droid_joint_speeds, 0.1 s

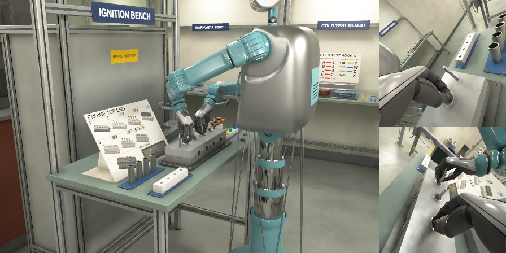R joints 41 32 -73 106 43 -53 5, 366 -24 106, 0 -1 -100, 43 90 -1, 7, tips 14 34 124, 24 58 126, 6 55 126. L joints 66 17 -93 73 87 -105 -148, 366 150 108, 0 0 -100, 88 -47 -1, 0, tips 22 -43 123, 23 -53 125, 6 -57 125. Torso joints 451. Base. Camera -393 1513 572, 46 -85 -25, -88 -47 0

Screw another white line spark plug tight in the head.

[-0.73, -0.46, 0.43, 0.30, -1.80, -1.17, 2.03, 1.00, 0.008, 0.042, -0.020, -0.002, -0.028, -0.012, -0.002, -0.027, -0.014, 0.00, 0.00, 0.00, -0.01, 0.00, 0.00, -0.01, 1.00, 0.000, 0.000, 0.000, 0.000, 0.000, 0.000, 0.000, 0.000, 0.000, 0.000, 0.000, 0.000, 0.00]
